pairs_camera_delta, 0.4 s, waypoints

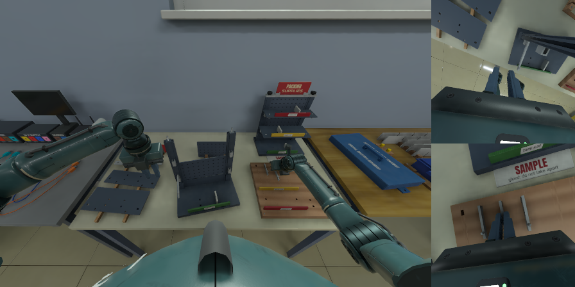R 323 135 784, 0 30 95, 100 0 0, 5. L -220 106 506, 1 74 67, 98 -14 14, 20. Base. Head 0 42. Camera 642, 0 -74 -67

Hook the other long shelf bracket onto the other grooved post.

R: position x=+0 y=-10 z=-9 grip=-4 | base forward=+0 left=+0 turn_left=+0.0
